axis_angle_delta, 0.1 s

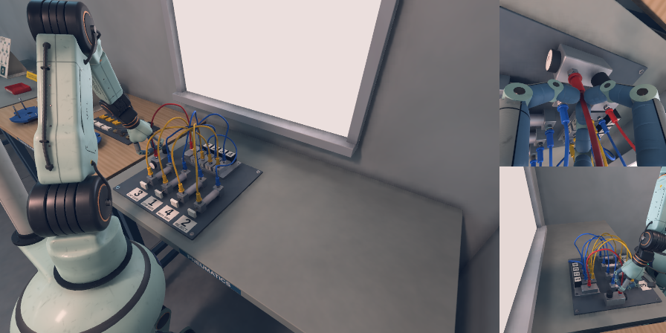R 401 324 95, 37 -5 -93, 92 -7 38, 8, tips 0 -12 130, 9 6 131, -11 7 131. Base. Camera -125 -522 693, 65 46 -60, 57 -82 -1

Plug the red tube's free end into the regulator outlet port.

position: -1.5 0.1 1.4; rotation: 0.56 -0.38 0.74 2.1; gripper: 3.2; thumb: 0.0 -1.1 0.3; index: 1.2 0.6 0.2; middle: -1.0 0.6 0.1
base: 0.0 0.0 0.0
